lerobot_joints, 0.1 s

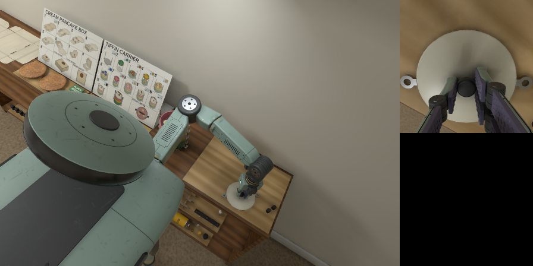R joints -10 104 89 114 76 86 -140, 521 -334 35, 0 0 -100, 58 -81 0, 22. Torso joints 552. Base. Camera -34 -275 1037, 57 21 -79, 52 -84 15
{"j1.pos": -9.5, "j2.pos": 104.4, "j3.pos": 88.5, "j4.pos": 114.1, "j5.pos": 76.4, "j6.pos": 85.5, "j7.pos": -140.0, "grip.pos": 18, "t1.pos": 551.6, "forward.pos": 0.0, "left.pos": 0.0, "turn_left.pos": 0.0}

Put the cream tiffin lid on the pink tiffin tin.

{"j1.pos": -10.5, "j2.pos": 106.4, "j3.pos": 85.5, "j4.pos": 113.7, "j5.pos": 73.4, "j6.pos": 87.6, "j7.pos": -138.7, "grip.pos": 11, "t1.pos": 551.6, "forward.pos": 0.0, "left.pos": 0.0, "turn_left.pos": 0.0}
